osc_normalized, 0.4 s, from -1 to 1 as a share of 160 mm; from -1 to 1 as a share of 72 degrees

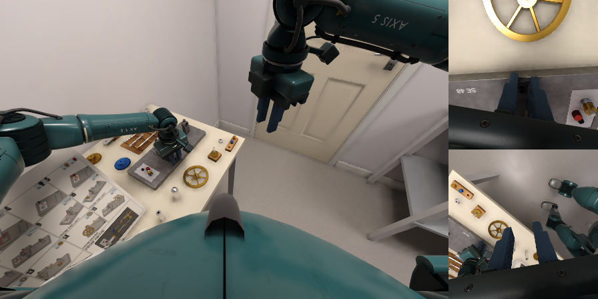R 395 -93 343, -1 1 -100, -88 -47 1, 28. L 516 192 40, 3 4 -100, -69 72 1, 16. Base. Head 0 50. Camera 106 0 592, 64 0 -77, 0 -100 0

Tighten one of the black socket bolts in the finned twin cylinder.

[0.000, 0.000, 0.000, 0.000, 0.000, 0.000, 0.50, 0.016, 0.020, 0.000, 0.004, -0.018, 0.078, 0.71, 0.000, 0.000, 0.000, 0.000, 0.000]
